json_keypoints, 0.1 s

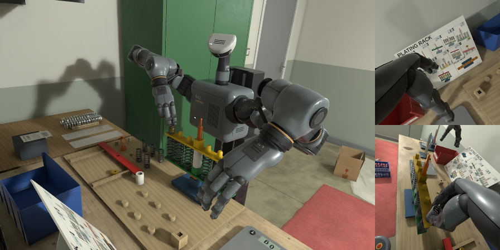R 394 93 1147, -20 11 -97, 50 87 -1, 18, tips 17 27 123, 25 62 125, 6 61 125, -13 42 57. L 560 532 1173, 0 -26 -97, -100 1 0, 96, tips 17 13 122, 29 -106 123, 6 -107 125, -18 -107 121. Camera 898 807 1486, -59 -72 -38, -79 61 6
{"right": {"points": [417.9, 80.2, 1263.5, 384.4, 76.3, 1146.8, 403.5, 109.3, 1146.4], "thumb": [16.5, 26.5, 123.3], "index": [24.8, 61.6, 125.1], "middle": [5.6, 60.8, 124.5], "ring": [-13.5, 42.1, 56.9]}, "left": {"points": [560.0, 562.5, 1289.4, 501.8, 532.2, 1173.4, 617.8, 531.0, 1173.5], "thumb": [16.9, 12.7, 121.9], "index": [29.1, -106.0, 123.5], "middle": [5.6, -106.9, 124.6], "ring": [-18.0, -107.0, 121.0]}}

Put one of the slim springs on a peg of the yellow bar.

{"right": {"points": [418.1, 80.1, 1264.3, 388.1, 82.3, 1147.5, 400.3, 103.3, 1147.3], "thumb": [17.1, 29.0, 122.9], "index": [24.8, 60.6, 124.6], "middle": [5.6, 60.3, 124.1], "ring": [-13.4, 42.6, 56.4]}, "left": {"points": [560.2, 562.5, 1289.4, 501.9, 532.2, 1173.4, 617.9, 531.0, 1173.5]}}
